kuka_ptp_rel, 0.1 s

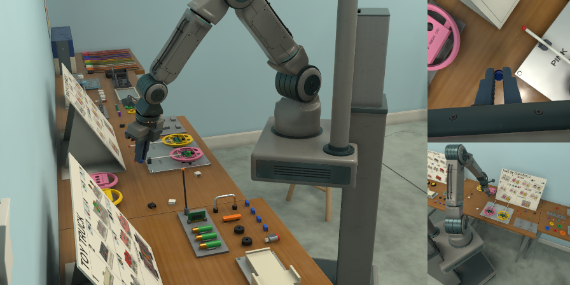R joints -51 33 -16 112 -10 27 66, 489 272 67, 26 -8 -96, -33 -94 -1, 11. Torso joints 470. Base. Camera -94 1601 674, 24 -90 -37, -97 -25 -3

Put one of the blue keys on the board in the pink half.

PTP_REL {A1 -1.93, A2 -1.32, A3 -2.76, A4 3.35, A5 0.41, A6 -0.45, A7 4.28}
GRIP(5.7)
